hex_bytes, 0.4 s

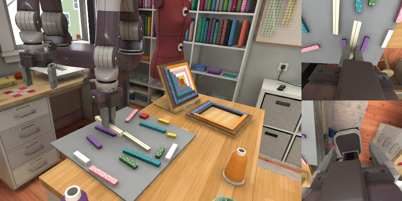R -411 269 703, 0 100 0, -99 0 15, 94. L -128 348 570, 0 100 -1, -69 -1 -73, 15. Base. Camera 1130, 2 41 91, 100 -5 0

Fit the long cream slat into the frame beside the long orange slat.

800800800800800800000A123CC7897ED81A80AFFF800800800
